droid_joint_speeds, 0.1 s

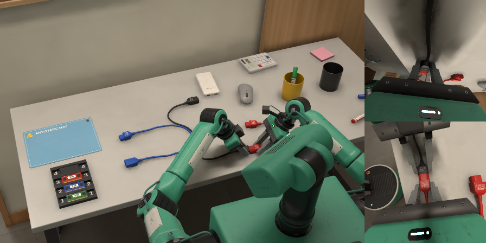R joints 39 38 -31 92 -101 87 -53, 629 -229 16, 7 57 -82, 99 -12 1, 27. L joints 55 -3 -51 67 -114 81 -46, 636 -173 16, -7 -58 -81, 99 -12 -1, 28. Torso joints 561. Base. Camera -504 445 1349, 69 -23 -68, -31 -95 1

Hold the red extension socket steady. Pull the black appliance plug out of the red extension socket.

[0.00, 0.00, 0.00, 0.01, 0.00, 0.00, 0.00, 1.00, -0.01, 0.10, -0.01, 0.10, 0.01, 0.03, -0.02, 1.00, 0.000, 0.000, 0.000, 0.00]
